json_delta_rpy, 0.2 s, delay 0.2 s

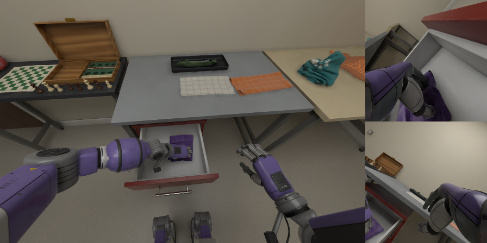R 287 -218 851, 66 14 -74, 73 15 67, 34, tips 15 22 125, 21 71 125, 4 72 125, -13 72 122. L 409 -18 586, 24 -4 -97, 1 100 -4, 56, tips 13 -12 125, 21 -83 126, 4 -82 125, -12 -79 121. Base. Head -5 55. Camera 170 -6 1260, 57 -5 -82, -9 -100 0

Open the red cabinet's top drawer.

{"left": {"position": {"x": 9.1, "y": -1.2, "z": 0.3}, "rotation": {"roll": 0.0, "pitch": -1.4, "yaw": 0.2}, "grip": 0.76, "thumb": {"thumb_x": -0.5, "thumb_y": 3.6, "thumb_z": 0.0}, "index": {"index_x": 0.0, "index_y": -3.7, "index_z": 0.0}, "middle": {"middle_x": 0.0, "middle_y": -3.2, "middle_z": 0.0}, "ring": {"ring_x": 0.0, "ring_y": -4.2, "ring_z": 0.0}}}
